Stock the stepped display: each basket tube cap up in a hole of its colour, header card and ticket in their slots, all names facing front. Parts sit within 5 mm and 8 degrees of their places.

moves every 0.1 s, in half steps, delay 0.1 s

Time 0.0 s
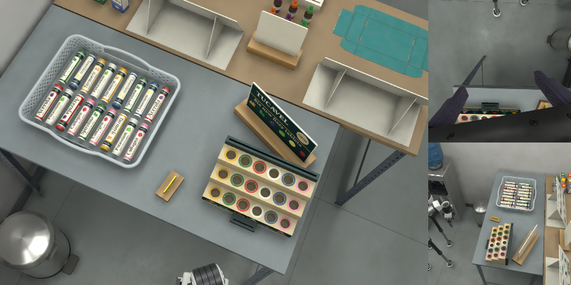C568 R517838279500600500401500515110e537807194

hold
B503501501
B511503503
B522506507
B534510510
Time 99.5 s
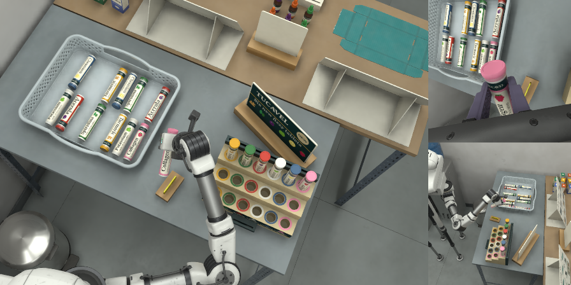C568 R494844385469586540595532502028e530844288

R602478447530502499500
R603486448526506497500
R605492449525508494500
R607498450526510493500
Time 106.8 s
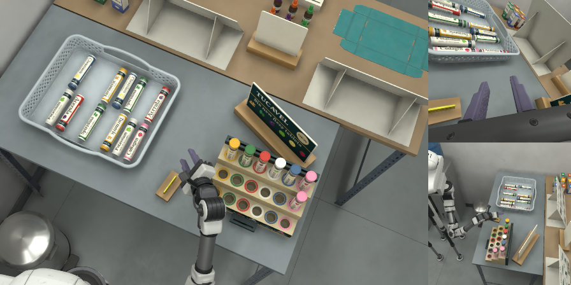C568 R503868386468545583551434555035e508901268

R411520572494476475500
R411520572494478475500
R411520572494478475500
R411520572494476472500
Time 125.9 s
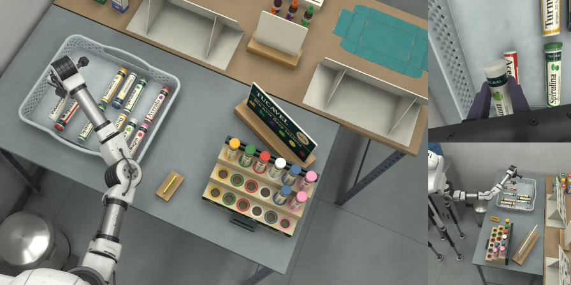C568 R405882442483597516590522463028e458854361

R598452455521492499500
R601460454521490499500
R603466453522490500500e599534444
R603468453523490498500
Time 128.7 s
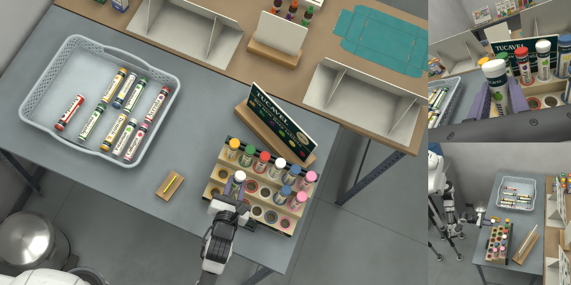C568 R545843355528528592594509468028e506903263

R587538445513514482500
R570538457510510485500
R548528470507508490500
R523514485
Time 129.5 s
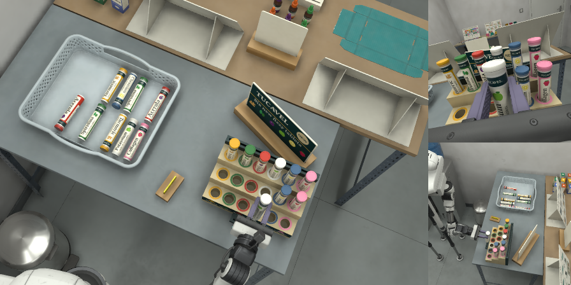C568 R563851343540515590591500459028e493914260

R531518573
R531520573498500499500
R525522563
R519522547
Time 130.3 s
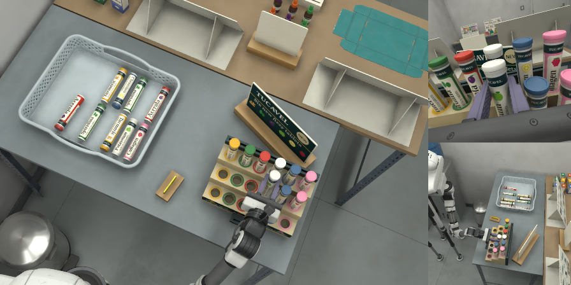C568 R572858364540516590591499460028e499911268

R503502508
R499502502
R497504492508500497500
R495508484514500494500
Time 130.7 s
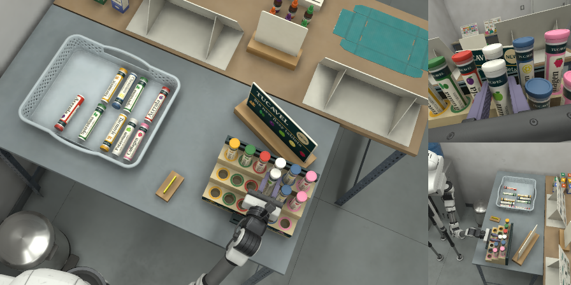C568 R573858365540516590591499460028e499910269

R492512480520500492500
R491518482517498493500
R495526488511488496500
R497528496504476500500
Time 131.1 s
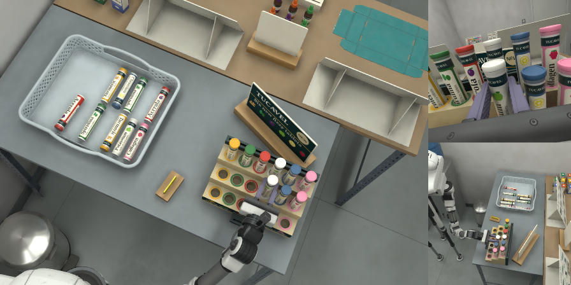C568 R571862361540504592592499460028e491917268

R500520500500468500500
R498508499500468500500
R498506499500468500500
R497510501500470500500
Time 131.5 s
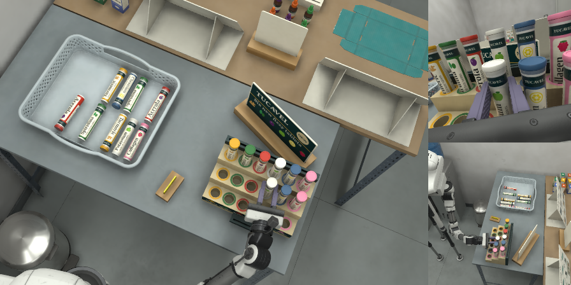C568 R570865361519502598598500481028e493915266

R497506501498480499500
R498502499
hold
hold
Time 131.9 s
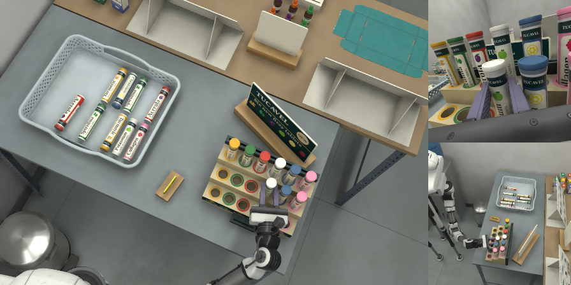C568 R570866361508502600600499492028e498912266

R500502500499500502510
R500502500499500502507
hold
R500502500
R501500494
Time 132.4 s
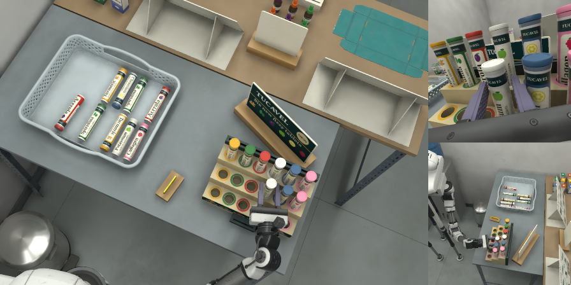C568 R570866361508503600600500492038e497912266

R501500480
R498498463
R496498445
R474498445493500501500
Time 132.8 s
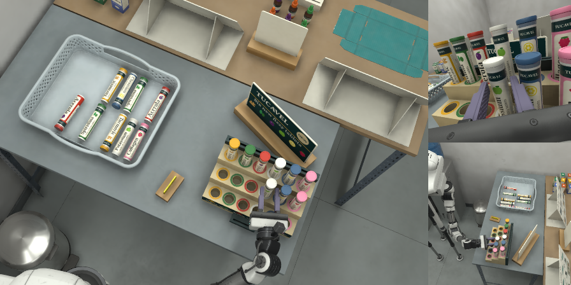C568 R570866356508503600600500492035e496912265

R436496458481502506500
R403494484470504512500
R389492503463506513500
R387490520461506512500e511488487
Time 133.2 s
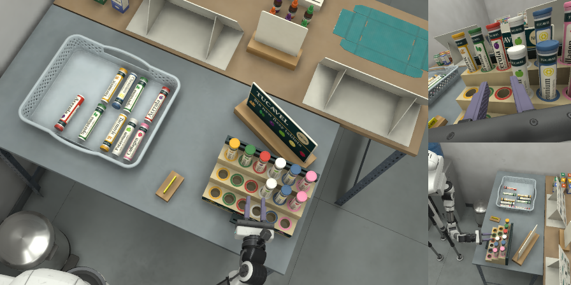C568 R556865349510518598599504489035e491915260

R388490532460504514500
R394488544460504514500
R400488553461506512500
R406488565462506510500
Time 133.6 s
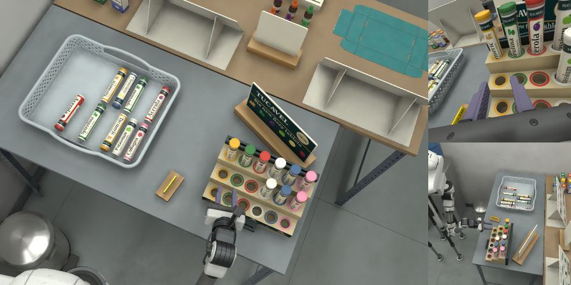C568 R534863357511545589598510483035e497911260

R413488573463506511500
R420490581463506511500
R426490586466506510500
R433492592467506508500e566384593
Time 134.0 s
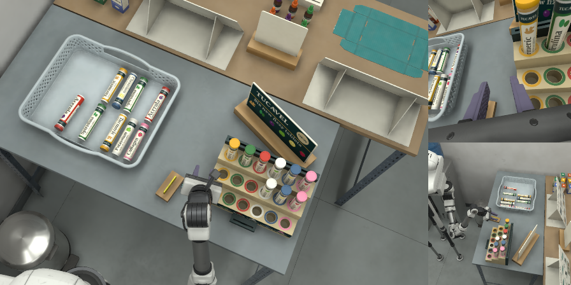C568 R517860372510567573596512476035e514895271

R438494594470506507500e555370587
R445498598470506507500e537374592
R448504601471506508500e515386601
R452510603472506506500e498396604
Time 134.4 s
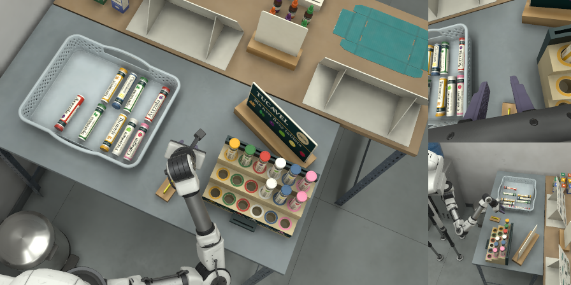C568 R505859392509582556594511469035e525870290

R456512603475506506500
R460516605476506504500
R461524606478506505500
R463532607478504505500
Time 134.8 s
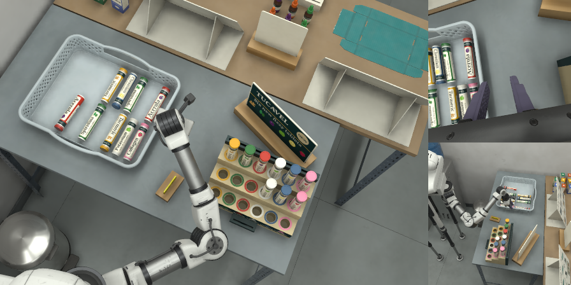C568 R496862413508592539593508463035e521853313

R465540603480504504500
R467550600481504502500
R468560596483504503500
R468572591483502503500
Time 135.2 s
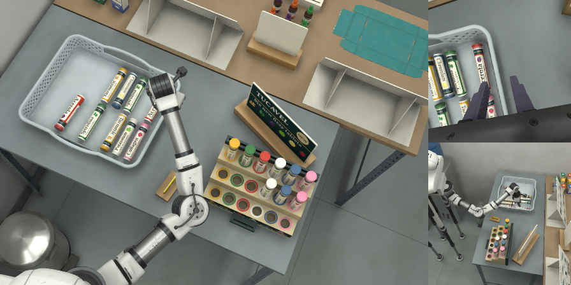C568 R489870434507597525591504459035e508845334

R470580583486502502500
R472582571489502499500
R478574554492502498500
R486554533494500499500
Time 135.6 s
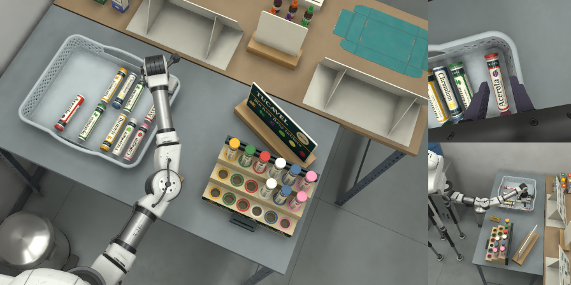C568 R482885450506599514590500457035e488843351

R495530515
hold
hold
hold
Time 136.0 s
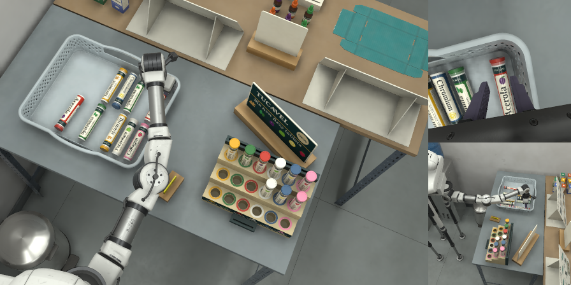C568 R481890452506599512590499457035e479843356

hold
hold
R502502501
hold
hold
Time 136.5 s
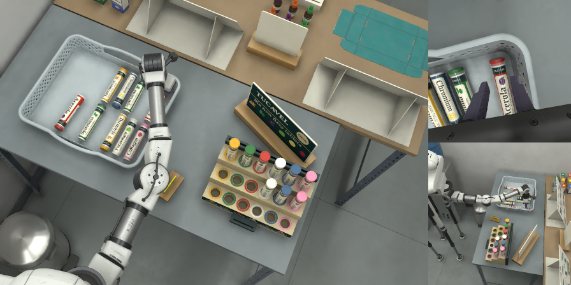C568 R481891453506599512590500457035e479844355

hold
R499526497500498500500
R500550496
R502562496
R502552501
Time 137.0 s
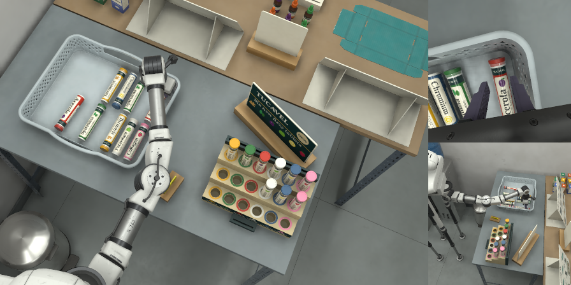C568 R481896452506599512591499458035e480847355

R500546500
R500540500
R500526500
hold
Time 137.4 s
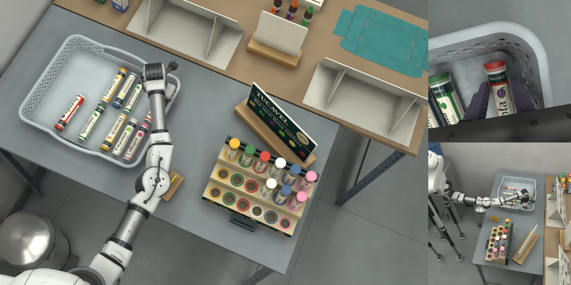C568 R481905452506599512591499458035e480851354

R498498499502498501500
hold
hold
R500500500500500500465
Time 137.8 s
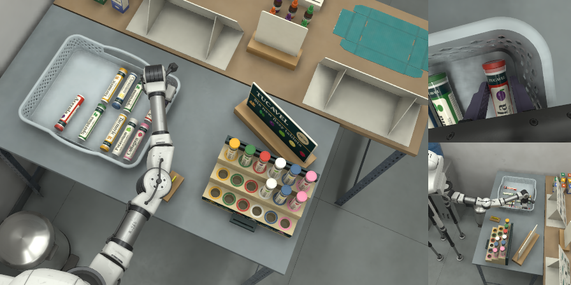C568 R481906452506599513591500459035e481852354

hold
hold
hold
hold
hold
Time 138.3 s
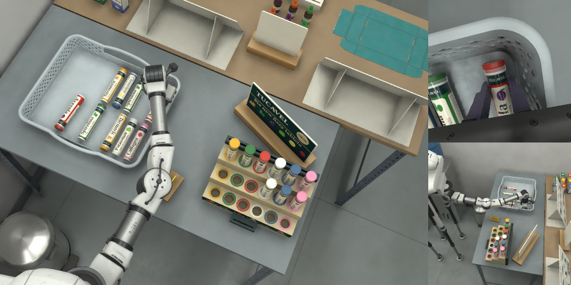C568 R481906452506599513591500459028e481852354

R500496500
R500468500
R500436500
R500410496
R497404487502498501500e520466492
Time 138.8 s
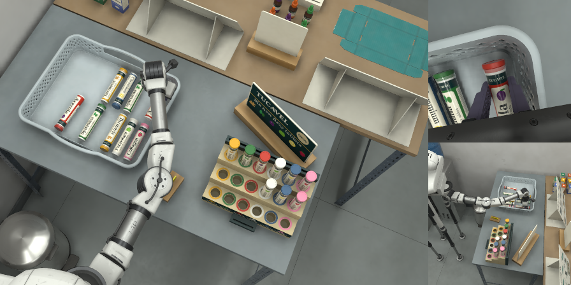C568 R481898452506599513591500459028e481849354

R495398478505496504500e539472479
R494396466510494507500
R494398453513492509500
R496402440516490508500e577496447
